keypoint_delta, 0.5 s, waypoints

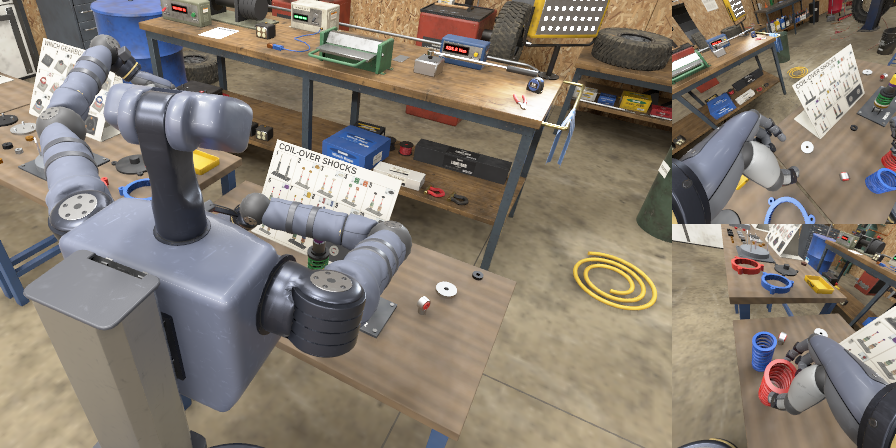R -268 787 932, -35 93 -14, -38 0 92, 32, tips 15 15 124, 15 79 126, 6 44 63, -10 41 57, -22 41 51. L -435 566 1224, 23 92 -32, -80 -1 -60, 28, tips 15 -17 124, 15 -77 125, 6 -43 74, -10 -40 66, -21 -39 59. Base. Camera 1687, 3 60 80, 100 -5 0

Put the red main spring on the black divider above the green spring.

R555387501495501512506501485t500515498i502484498m500501500r499501499l500501500 L501499499495501498503501504t500500500i500500500m500499499r500500500l500500500 B500500500
